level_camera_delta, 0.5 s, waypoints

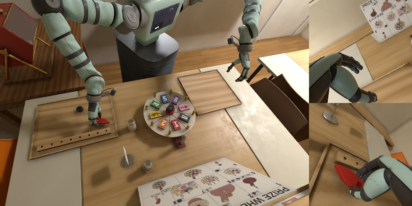R -236 666 327, 0 100 1, -21 0 -98, 21, tips 13 22 104, 18 55 105, 3 56 105. L 434 514 527, -27 96 -12, -40 1 92, 57, tips 13 -4 104, 18 -74 105, 4 -74 105. Base. Camera 706, 5 83 55, 100 -7 0

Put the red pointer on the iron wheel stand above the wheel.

R546438489500472499485t502518494i499487496m500495499 L500500500500500500501t500500500i500500500m500500500 B500500500
